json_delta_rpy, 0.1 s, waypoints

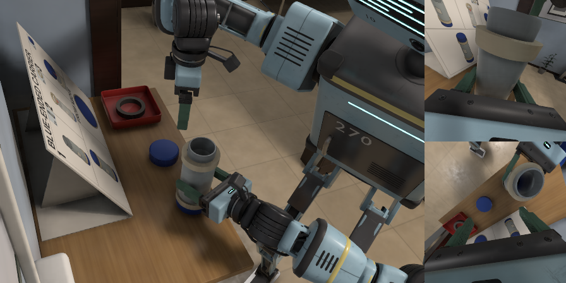R 377 -361 223, 0 1 -100, 77 64 0, 100. L 411 -281 90, -9 -98 -17, -100 9 0, 71. Camera 930 27 782, -64 -35 -69, -59 79 15

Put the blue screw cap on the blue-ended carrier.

{"right": {"position": {"x": -19.3, "y": -42.7, "z": -47.0}, "rotation": {"roll": 0.1, "pitch": -0.1, "yaw": 26.1}}, "left": {"position": {"x": -0.1, "y": 0.1, "z": -0.3}, "rotation": {"roll": 0.4, "pitch": -0.2, "yaw": 0.0}, "grip": 0.56}}
